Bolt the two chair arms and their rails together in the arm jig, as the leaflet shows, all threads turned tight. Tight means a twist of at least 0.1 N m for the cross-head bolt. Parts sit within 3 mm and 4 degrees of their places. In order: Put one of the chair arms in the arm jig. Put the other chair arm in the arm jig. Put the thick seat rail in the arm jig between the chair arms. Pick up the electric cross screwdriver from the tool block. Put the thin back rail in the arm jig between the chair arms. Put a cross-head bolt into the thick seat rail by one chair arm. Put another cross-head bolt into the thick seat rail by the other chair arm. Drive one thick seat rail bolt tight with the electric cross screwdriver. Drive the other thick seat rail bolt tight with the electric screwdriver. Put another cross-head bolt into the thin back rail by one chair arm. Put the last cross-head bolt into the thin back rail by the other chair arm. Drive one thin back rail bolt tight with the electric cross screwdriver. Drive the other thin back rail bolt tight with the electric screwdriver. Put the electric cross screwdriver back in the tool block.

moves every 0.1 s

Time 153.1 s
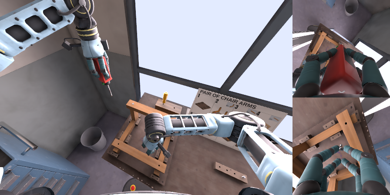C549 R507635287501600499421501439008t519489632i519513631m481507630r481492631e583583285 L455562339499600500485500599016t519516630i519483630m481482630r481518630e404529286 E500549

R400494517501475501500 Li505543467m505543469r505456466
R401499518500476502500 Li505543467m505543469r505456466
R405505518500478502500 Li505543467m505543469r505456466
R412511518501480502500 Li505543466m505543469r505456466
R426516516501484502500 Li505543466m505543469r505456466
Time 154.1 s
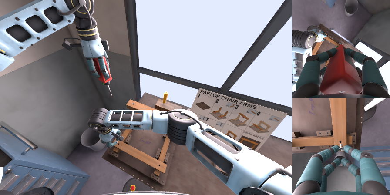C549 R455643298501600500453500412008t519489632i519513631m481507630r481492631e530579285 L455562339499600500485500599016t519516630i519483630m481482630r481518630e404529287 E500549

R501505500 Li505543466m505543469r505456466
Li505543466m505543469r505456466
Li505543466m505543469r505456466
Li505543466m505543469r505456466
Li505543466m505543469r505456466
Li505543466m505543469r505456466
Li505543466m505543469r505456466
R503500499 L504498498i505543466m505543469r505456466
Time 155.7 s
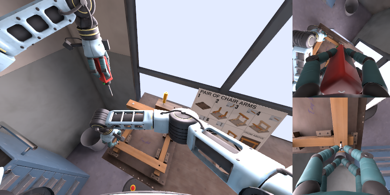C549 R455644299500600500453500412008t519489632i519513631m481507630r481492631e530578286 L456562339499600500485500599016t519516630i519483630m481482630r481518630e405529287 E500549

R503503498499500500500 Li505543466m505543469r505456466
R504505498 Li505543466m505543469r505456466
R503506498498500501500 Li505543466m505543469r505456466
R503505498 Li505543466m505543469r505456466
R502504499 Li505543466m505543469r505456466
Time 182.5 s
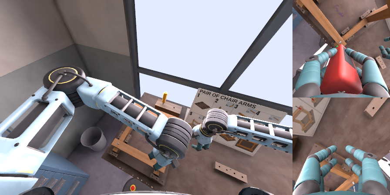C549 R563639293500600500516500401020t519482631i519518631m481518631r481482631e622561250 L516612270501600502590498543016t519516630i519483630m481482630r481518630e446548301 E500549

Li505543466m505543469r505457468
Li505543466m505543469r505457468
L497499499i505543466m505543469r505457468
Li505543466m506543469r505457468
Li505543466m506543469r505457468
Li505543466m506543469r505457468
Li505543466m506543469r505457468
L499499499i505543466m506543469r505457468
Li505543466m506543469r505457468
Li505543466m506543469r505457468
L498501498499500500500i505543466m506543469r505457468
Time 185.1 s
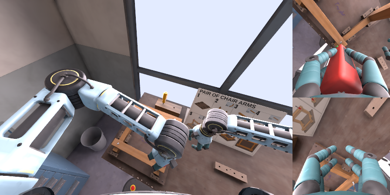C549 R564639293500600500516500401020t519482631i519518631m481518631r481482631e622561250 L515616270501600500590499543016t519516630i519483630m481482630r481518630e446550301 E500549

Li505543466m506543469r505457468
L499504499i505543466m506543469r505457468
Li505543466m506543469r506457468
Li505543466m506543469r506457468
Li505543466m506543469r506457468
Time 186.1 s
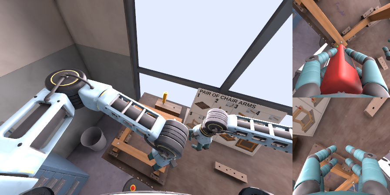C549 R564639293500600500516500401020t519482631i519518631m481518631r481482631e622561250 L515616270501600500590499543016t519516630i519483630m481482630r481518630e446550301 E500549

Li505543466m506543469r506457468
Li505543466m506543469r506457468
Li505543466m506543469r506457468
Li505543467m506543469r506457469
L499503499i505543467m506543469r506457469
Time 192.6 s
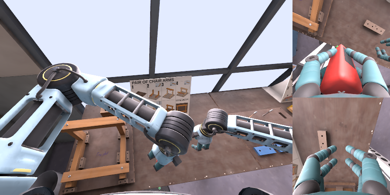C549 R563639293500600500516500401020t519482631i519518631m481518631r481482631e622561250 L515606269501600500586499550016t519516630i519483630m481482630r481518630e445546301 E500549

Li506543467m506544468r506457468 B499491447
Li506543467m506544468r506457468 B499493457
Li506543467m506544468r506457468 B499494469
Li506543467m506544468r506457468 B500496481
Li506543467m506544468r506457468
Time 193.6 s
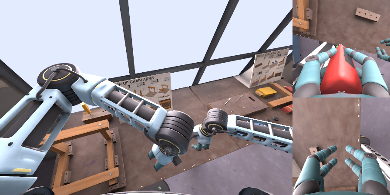C549 R564639293500600500516500401020t519482631i519518631m481518631r481482631e623561250 L515606270501600500586499550016t519516630i519483630m481482630r481518630e445546301 E500549

Li506543467m506544468r506457468
Li506543467m506544468r506457468
Li506543467m506544468r506457468
Li506543467m506544468r506457468
Li506543467m506544468r506457468
Li506543467m506544468r506457468
Li506543467m506544468r506457468
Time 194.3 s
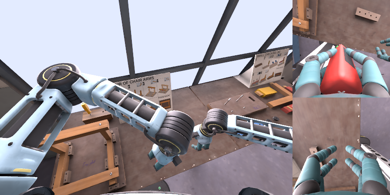C549 R563639293500600500516500401020t519482631i519518631m481518631r481482631e622561250 L515606270501600500586499550016t519516630i519483630m481482630r481518630e445546301 E500549

Li506543467m506544468r506457468
L497498501500499500500i506543467m506544468r506457468
L493497506500496500500i506543467m506544468r506457468
L487496515500490500500i506543467m506544468r506457468
L475494530500481500500i506543467m506544468r506457468
L463491544500472500500i506543467m506544468r506457468
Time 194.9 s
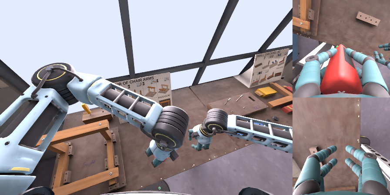C549 R563639293500600500516500401020t519482631i519518631m481518631r481482631e622561250 L512605274501600500582499557016t519516630i519483630m481482630r481518630e440545301 E500549

L451488557500464500500i506543467m506544468r506457468
L442486565500459501500i506543467m506544467r506457468
L435485568500455501500i506543467m506544467r506457468
L432484569500453501500i506543467m506544467r506457468
L429484568500452501500i506543467m506544468r506457468
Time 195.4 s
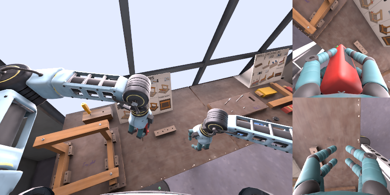C549 R564639293500600500516500401020t519482631i519518631m481518631r481482631e623561250 L492601298501600500542500591016t518516630i519483630m481482630r481518630e415544296 E500549

L427485567501452501500i506543467m506544467r506457468
L425488565501452501500i506543467m506544467r506457468
L423491563501451501500i506543467m506544467r506457468
L421496561500451501500i506543467m506544467r506457468
L420502559500451501500i506543467m506544467r506457468
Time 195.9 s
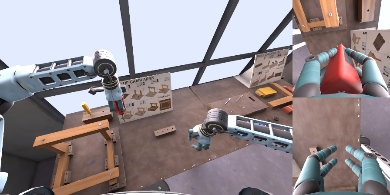C549 R564639293500600500516500401020t519482631i519518631m481518631r481482631e623561250 L465597324501600500480500598016t518516630i519483630m481482630r481518630e397544286 E500549

L419510557501452501500i506543467m506544467r506457468e482504485
L420518554501453501500i506543467m506544467r506457468e486505487
L422527549501456502500i506543467m506544467r506457468
L427532543501459502500i506543467m506544467r506457468
L438533535501466501500i506543467m506544467r506457468
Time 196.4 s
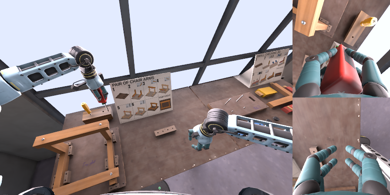C549 R564638293500600500516500401020t519482631i519518631m481518631r481482631e623561250 L438603343501600500431501573016t518516630i519483630m481482630r481518630e392546281 E500549

L450531526502473501500i506543467m506544467r506457468
L467526516502482501500i506543467m506544467r506457468
L482519508i506543467m506544467r506457468
L492512503i506543467m506544467r506457468
Li506543467m506544467r506457468
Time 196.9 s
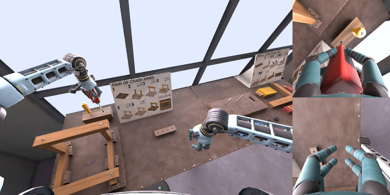C549 R564638293500600500516500401020t519482631i519518631m481518631r481482631e623560249 L423613352500600501413500549016t518516630i519483630m481482630r481518630e392550281 E500549

Li506543467m506544467r506457468
Li506543467m506544467r506457468
Li506543467m506544467r506457468
Li506543467m506544467r506457468
Li506543467m506544467r506457468
Li506543467m506544467r506457468
L502497498i506543467m506544467r506457468
Li506543467m506544467r506457468
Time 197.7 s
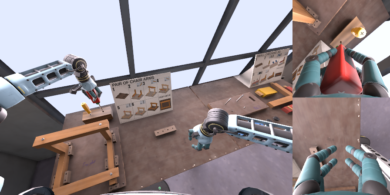C549 R564638293500600500516500401020t519482631i519518631m481518631r481482631e623560250 L422614352499600501413499549016t518516630i519483630m481482630r481518630e392550281 E500549

Li506543467m506544467r506457468
Li506543467m506544467r506457468
Li506543467m506544467r506457468
Li506543467m506544467r506457468
Li506543467m506544467r506457468
Li506543467m506544467r506457468
L500501499i506543467m506544467r506457468
L500505499499500500500i506543467m506544467r506457468
L500511499i506543467m506544467r506457468
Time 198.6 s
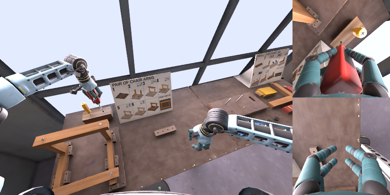C549 R564638293500600500516500401020t519482631i519518631m481518631r481482631e623560250 L423615352499600501413499549016t518516630i519483630m481482630r481518630e392550282 E500549

L501517499i506543467m506544467r506457468
L500525499i506543467m506544467r506457468
L500531498i506543467m506544467r506457468
L500534498i506543467m506544467r506457468
L500533498i506543467m506544467r506457468
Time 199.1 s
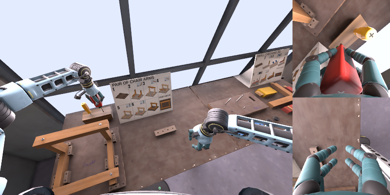C549 R564638293500600500516500401020t519482631i519518631m481518631r481482631e623560250 L423626352499600500413499549016t518516630i519483630m481482630r481518630e394554283 E500549

L500527498i506543467m506544467r506457468
L500520498i506543467m506544467r506457468
L500511498i506543467m506544467r506457468
L500505498i506543467m506544467r506457468
Li506543467m506544467r506457468
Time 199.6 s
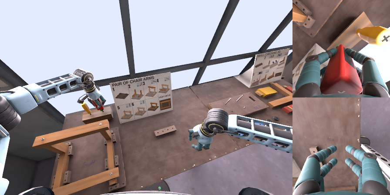C549 R564638293500600500516500401020t519482631i519518631m481518631r481482631e623560250 L423633352499600500413499549016t518516630i519483630m481482630r481518630e395557283 E500549

Li506543467m506544467r506457468
Li506543467m506544467r506457468
Li506543467m506544467r506457468
L501499499t499473486i503541471m503542471r503459472
Lt499487495i503520491m503521491r503479491
L501498499t500501500i500499500m500499500r500501500
L500497498t500503500i500498500m500497500r500502500
Lt499504500i500496500m500496500r500504500
Lt499514500i500488500m500488500r500513500
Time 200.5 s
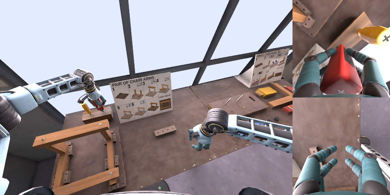C549 R564638293500600500516500401020t519482631i519518631m481518631r481482631e623560250 L423633352499600500413499549025t519520630i519479630m481478630r481522630e395557283 E500549

L500497499t499516500i500485500m500486500r500515500
L500493499i500489500m500489500
L500487499t500504500i500496500m500497500r500504500
L500472499t500499501r500499501
L500457499
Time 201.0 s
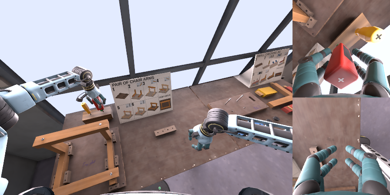C549 R564638293500600500516500401020t519482631i519518631m481518631r481482631e623560250 L423629352499600500413499549049t518533631i519468630m481467631r481533630e394556283 E500549

L500444498e495478497
L500438497e495475497
L500441488
L500448476
L500459463
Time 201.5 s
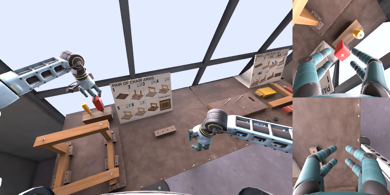C549 R564639293500600500516500401020t519482631i519518631m481518631r481482631e623561250 L423608349499600501413499549048t518532632i519468630m481468631r481532631e390549280 E500549

L499469455
L499479457
L499486465
L500492477499500500500
hold
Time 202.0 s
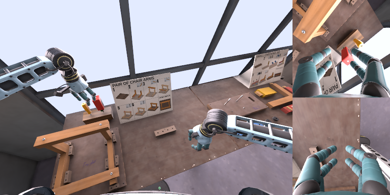C549 R564639293500600500516500401020t519482631i519518631m481518631r481482631e623561250 L422601336499600501413499549048t518532632i519468630m481468631r481532631e383546270 E500549

hold
hold
hold
hold
hold
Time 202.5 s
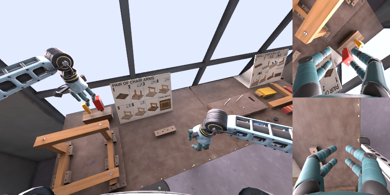C549 R564639293500600500516500401020t519482631i519518631m481518631r481482631e623561250 L422600335499600500413499549048t518532632i519468630m481468631r481532631e382546269 E500549

hold
hold
hold
hold
hold
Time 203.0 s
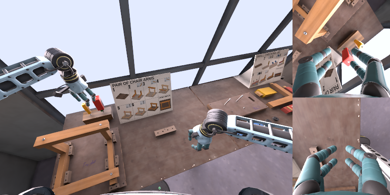C549 R564639293500600500516500401020t519482631i519518631m481518631r481482631e623561250 L422600335499600500413499549048t518532632i519468630m481468631r481532631e382546270 E500549

done
